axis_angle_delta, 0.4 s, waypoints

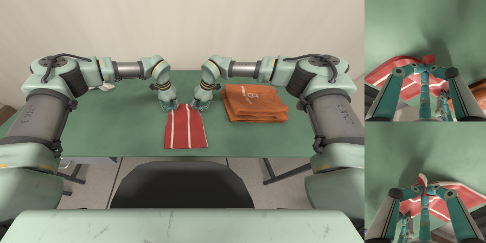R 568 -84 886, 10 16 -98, -99 -1 -10, 5, tips 0 -12 145, 7 5 145, -10 5 144. L 568 54 886, 10 -16 -98, 99 0 10, 2, tips 0 9 146, 9 -4 143, -7 -5 146. Base. Head 0 52. Camera 103 0 1362, 61 0 -79, 0 -100 0

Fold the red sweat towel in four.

right position: 3.1 0.0 -4.0; rotation: -0.37 0.93 0.02 3.2; gripper: 3.3; thumb: 0.0 2.9 -2.1; index: -3.4 -2.1 -3.4; middle: 3.2 -1.7 -2.9
left position: 3.1 0.0 -4.0; rotation: 0.33 0.94 0.07 3.3; gripper: 3.8; thumb: 0.0 -3.1 -2.3; index: -3.0 1.7 -2.8; middle: 3.7 2.2 -3.8
base: 0.0 -0.1 0.0
head: -0.2 0.0
